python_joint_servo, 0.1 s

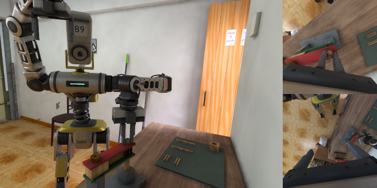R joints 156 3 -113 55 154 -115 53, 341 -25 1411, 0 0 -100, 0 100 0, 110. L joints 98 53 -93 99 95 -93 56, 459 257 1047, 1 0 -100, -18 98 0, 21. Torso joints 458. Base. Camera 989 213 1311, -97 16 -17, 16 99 5
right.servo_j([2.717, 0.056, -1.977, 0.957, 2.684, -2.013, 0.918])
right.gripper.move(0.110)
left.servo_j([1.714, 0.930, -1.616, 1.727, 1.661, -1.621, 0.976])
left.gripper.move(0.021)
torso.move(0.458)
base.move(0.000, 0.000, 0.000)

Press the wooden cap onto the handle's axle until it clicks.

right.servo_j([2.717, 0.057, -1.977, 0.960, 2.684, -2.012, 0.919])
left.servo_j([1.710, 0.929, -1.618, 1.725, 1.658, -1.619, 0.976])
left.gripper.move(0.000)
